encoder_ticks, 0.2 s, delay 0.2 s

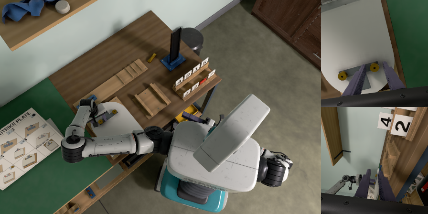R joints 21 32 -77 107 -6 11 -57, 301 144 102, 19 98 1, 1 1 -100, 22. L joints 54 125 -93 111 -80 53 -151, 140 601 73, 0 0 -100, -73 68 0, 50. Torso joints 332. Base. Camera -155 145 1388, 34 10 -94, 27 -96 -1
2292,2408,1175,3260,1979,2172,1403,22,2666,3473,991,3306,1135,2651,326,50,332,0,0,2048

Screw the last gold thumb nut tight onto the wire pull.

2292,2408,1175,3260,1979,2173,1403,22,2663,3509,1039,3322,1161,2696,312,50,332,0,0,2048
